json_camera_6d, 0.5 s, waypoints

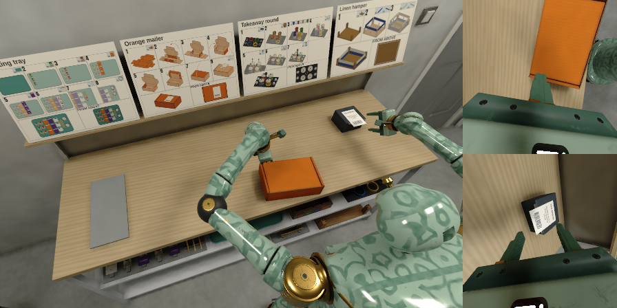R 669 -154 1203, -23 -16 96, -20 -96 -21, 65. L 151 14 1044, 31 38 87, 14 89 -44, 0. Base. Camera 1007, -1 -61 -79
{"right": {"position": [0.669, -0.154, 1.203], "rotation": [-0.950, 0.245, -0.192, -0.204, -0.957, -0.207], "gripper": 0.065}, "left": {"position": [0.151, 0.014, 1.044], "rotation": [0.941, -0.260, -0.217, 0.143, 0.886, -0.440], "gripper": 0.000}, "base": [0.000, 0.000, 0.000]}

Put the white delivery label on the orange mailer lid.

{"right": {"position": [0.667, -0.165, 1.237], "rotation": [-0.948, 0.251, -0.194, -0.205, -0.952, -0.226], "gripper": 0.065}, "left": {"position": [0.151, 0.014, 1.044], "rotation": [0.940, -0.261, -0.218, 0.143, 0.886, -0.441], "gripper": 0.000}, "base": [0.000, 0.000, 0.000]}
